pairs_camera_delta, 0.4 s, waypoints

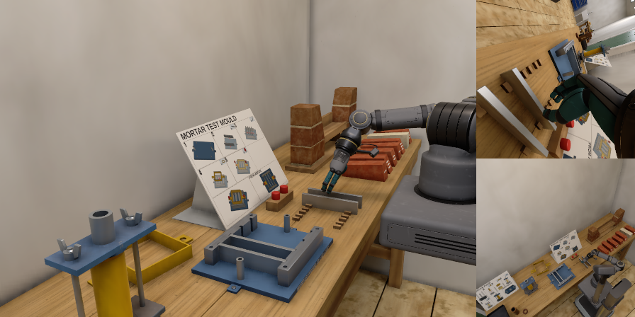R 272 87 1202, -26 86 43, -51 26 -82, 25, tips 13 21 104, 18 58 105, 3 59 106. Base. Camera 508, -4 -96 -29

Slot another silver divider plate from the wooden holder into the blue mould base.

position x=+2 y=+42 z=+13 rotation rx=+0.2 ry=+0.1 rz=-0.2 grip=+1 thumb thumb_x=+0 thumb_y=+0 thumb_z=+0 index index_x=+0 index_y=+0 index_z=+1 middle middle_x=+0 middle_y=+0 middle_z=+0 | base forward=+0 left=+0 turn_left=+0.0
